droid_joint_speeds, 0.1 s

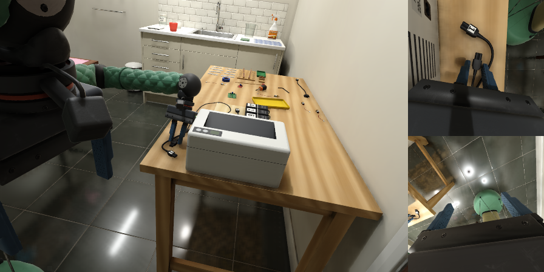R joints 110 22 -85 105 -69 97 -95, 636 83 282, 0 0 -100, 0 -100 0, 110. L joints -46 71 53 115 106 -94 -76, 479 629 17, 0 -44 -90, -100 -2 1, 27. Torso joints 495. Base. Camera 841 -38 493, -30 81 -51, 91 40 9

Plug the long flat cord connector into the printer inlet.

[0.00, 0.00, 0.00, 0.00, 0.00, 0.00, 0.00, 0.00, 0.00, 0.00, 0.00, 0.00, 0.00, 0.00, 0.00, 0.76, 0.000, 0.000, 0.000, 0.00]
